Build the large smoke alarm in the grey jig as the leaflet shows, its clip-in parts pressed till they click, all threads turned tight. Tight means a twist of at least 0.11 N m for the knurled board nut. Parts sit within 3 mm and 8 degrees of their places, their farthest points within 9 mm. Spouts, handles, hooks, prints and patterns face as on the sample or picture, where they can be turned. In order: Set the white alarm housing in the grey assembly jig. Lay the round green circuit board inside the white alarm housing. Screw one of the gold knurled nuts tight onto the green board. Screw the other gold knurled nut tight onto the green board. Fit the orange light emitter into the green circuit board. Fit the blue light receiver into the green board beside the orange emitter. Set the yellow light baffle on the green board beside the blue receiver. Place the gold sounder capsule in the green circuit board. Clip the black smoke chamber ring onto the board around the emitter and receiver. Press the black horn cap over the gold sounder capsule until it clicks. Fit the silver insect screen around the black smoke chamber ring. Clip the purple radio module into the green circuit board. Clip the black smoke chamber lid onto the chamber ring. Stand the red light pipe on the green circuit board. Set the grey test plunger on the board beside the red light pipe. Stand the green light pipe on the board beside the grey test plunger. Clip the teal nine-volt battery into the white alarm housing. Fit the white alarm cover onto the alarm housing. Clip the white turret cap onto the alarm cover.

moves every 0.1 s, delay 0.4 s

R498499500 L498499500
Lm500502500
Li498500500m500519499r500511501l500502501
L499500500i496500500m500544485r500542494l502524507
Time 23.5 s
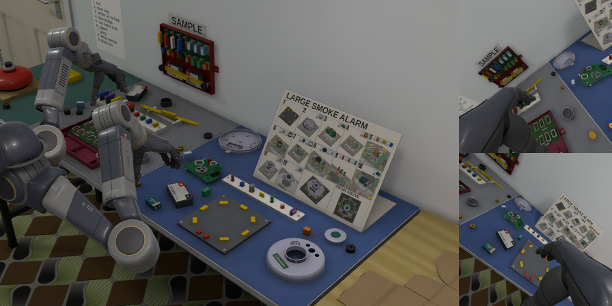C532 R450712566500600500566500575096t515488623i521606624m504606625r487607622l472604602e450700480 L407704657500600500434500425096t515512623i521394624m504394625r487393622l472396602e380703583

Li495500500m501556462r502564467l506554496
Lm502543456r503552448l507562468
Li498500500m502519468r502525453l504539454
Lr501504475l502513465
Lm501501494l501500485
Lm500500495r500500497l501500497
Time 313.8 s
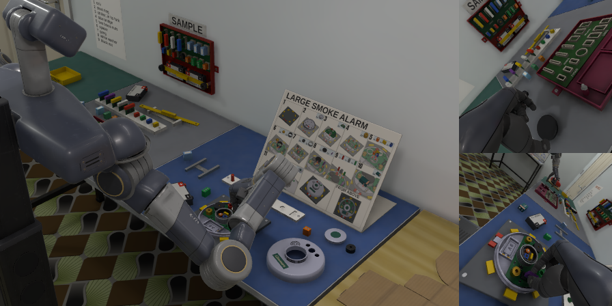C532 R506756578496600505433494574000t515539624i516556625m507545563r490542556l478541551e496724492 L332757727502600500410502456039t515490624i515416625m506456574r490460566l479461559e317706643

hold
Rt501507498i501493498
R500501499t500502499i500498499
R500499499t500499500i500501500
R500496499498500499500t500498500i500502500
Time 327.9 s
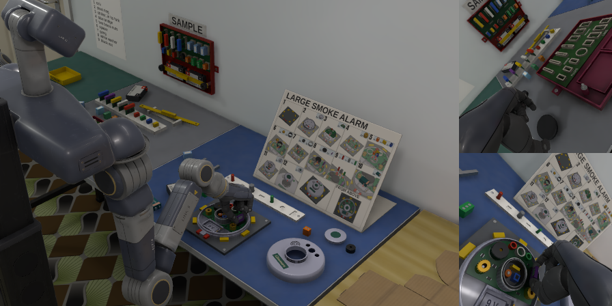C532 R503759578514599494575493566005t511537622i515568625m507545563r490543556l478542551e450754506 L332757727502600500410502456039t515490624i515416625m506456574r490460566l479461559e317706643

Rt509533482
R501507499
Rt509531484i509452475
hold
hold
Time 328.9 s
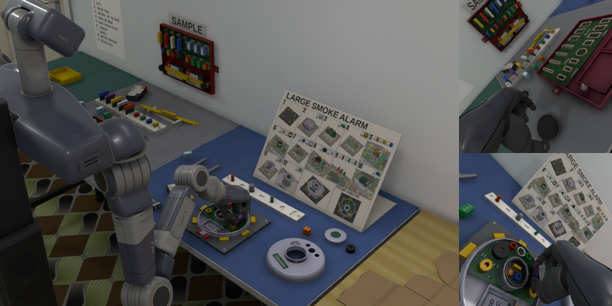C532 R503759578518598499574487566003t510539621i515570625m507545563r490543556l478542551e452752498 L332757727502600500410502456039t515490624i515416625m506456574r490460566l479461559e317706643

hold
hold
hold
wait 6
Rt510530484
hold
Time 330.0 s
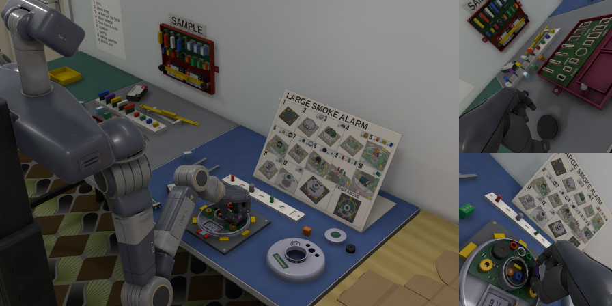C532 R503759578518598499574487566003t510540621i515570625m507545563r490543556l478542551e452752498 L332757727502600500410502456039t515490624i515416625m506456574r490460566l479461559e317706643

hold
hold
hold
hold
hold
hold
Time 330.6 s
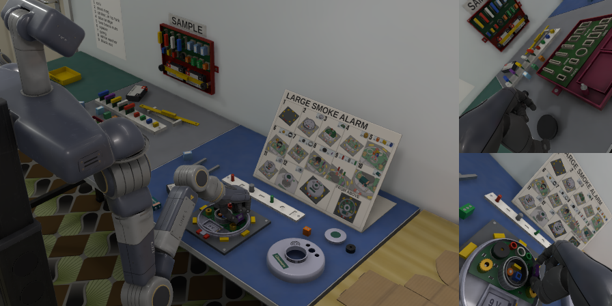C532 R503759578518598499574487566003t511539621i515570625m507545563r490543556l478542551e452752498 L332757727502600500410502456039t515490624i515416625m506456574r490460566l479461559e317706643

hold
hold
hold
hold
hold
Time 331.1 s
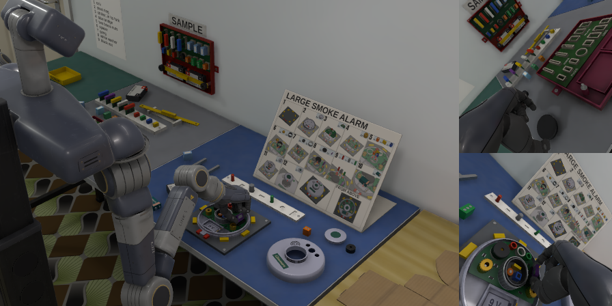C532 R503759578518598499574487566003t511539621i515570625m507545563r490543556l478542551e452752498 L332757727502600500410502456039t515490624i515416625m506456574r490460566l479461559e317706643

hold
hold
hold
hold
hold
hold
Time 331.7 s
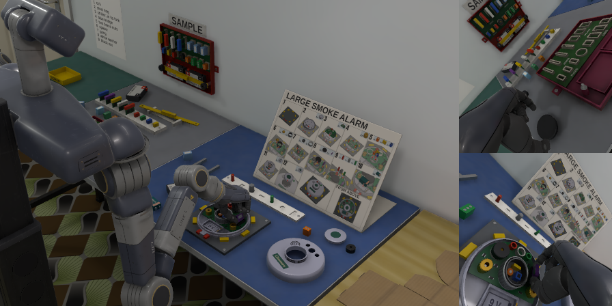C532 R503759578518598499574487566003t511539621i515570625m507545563r490543556l478542551e452752498 L332757727502600500410502456039t515490624i515416625m506456574r490460566l479461559e317706643

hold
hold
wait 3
Rt509530485i510451474
hold
hold
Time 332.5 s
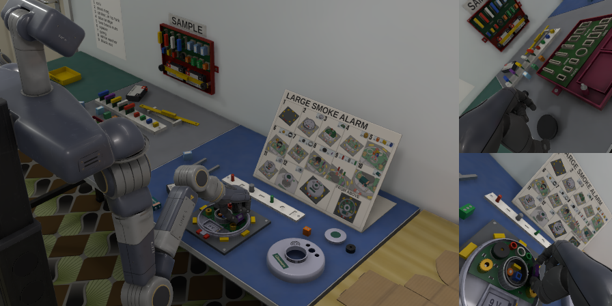C532 R503759578518598499574487566003t511539621i515570625m507545563r490543556l478542551e452752498 L332757727502600500410502456039t515490624i515416625m506456574r490460566l479461559e317706643

hold
hold
hold
hold
hold
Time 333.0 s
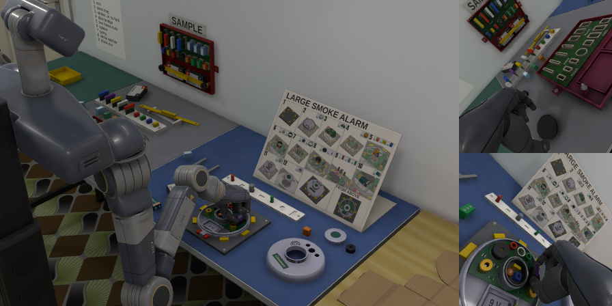C532 R503759578518598499574487566004t512539621i514570625m507545563r490543556l478542551e452752498 L332757727502600500410502456039t515490624i515416625m506456574r490460566l479461559e317706643

hold
hold
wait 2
Rt507530485i510451474
hold
hold
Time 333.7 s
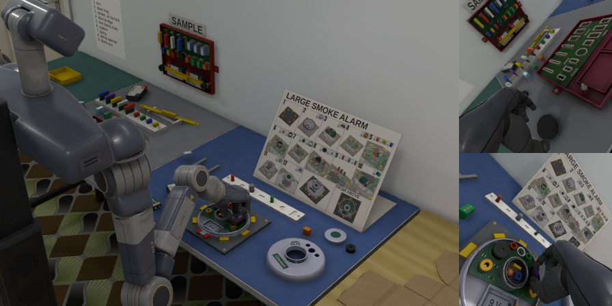C532 R503759578518598499574487566004t512539621i514570625m507545563r490543556l478542551e452752498 L332757727502600500410502456039t515490624i515416625m506456574r490460566l479461559e317706643

hold
hold
hold
hold
hold
